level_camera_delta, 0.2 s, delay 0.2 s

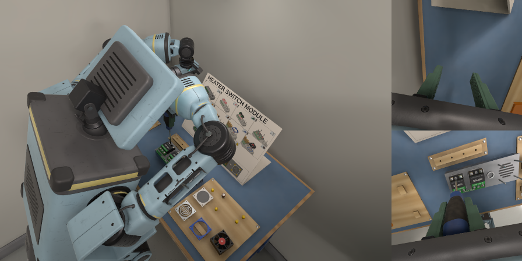R -79 761 688, -5 100 -3, 60 0 -80, 29. L -16 847 1014, 1 100 0, -85 1 -52, 51. Base. Camera 973, 3 76 64, 100 -4 0

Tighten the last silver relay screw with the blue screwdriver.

R502500498500390499471 L500500500 B500500500
